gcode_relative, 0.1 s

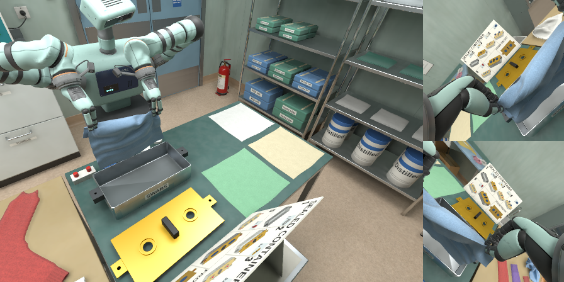R 522 -228 1113, 0 0 -100, 100 1 0, 0, tips 11 32 103, 18 41 105, 3 45 103. L 521 -32 1081, 1 0 -100, -100 -1 -1, 0, tips 13 -32 105, 17 -42 105, 3 -40 106. Base. Camera 1123 -320 1517, -56 52 -65, 64 76 6

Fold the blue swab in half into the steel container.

T1 G91 G1 X-0.2 Y0.0 Z-6.5
T2 G91 G1 X-0.3 Y0.0 Z-6.4
